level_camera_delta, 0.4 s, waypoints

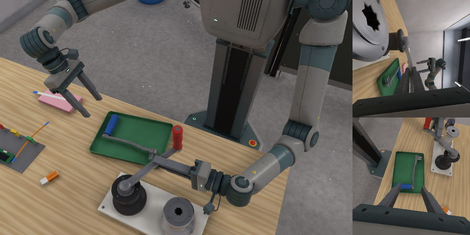R -290 722 603, 41 90 -15, -34 0 -94, 70. L -56 762 408, -92 5 39, -9 -99 -7, 12. Camera 905, 0 80 61, 100 0 0

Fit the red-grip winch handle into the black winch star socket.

R500500500 L500503500500500500488
